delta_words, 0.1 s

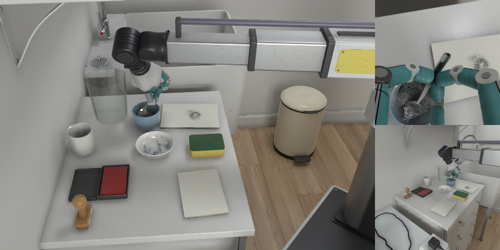R -98 614 985, 23 85 47, 80 11 -59, 4, tips 0 -14 132, 5 4 132, -8 5 132. Camera 699, -1 60 80, 100 1 0

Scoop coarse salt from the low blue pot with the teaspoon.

R right 1 down 10 away 4 tipnear 5 tipleft 2 close 4t500503498i496497497m503499498
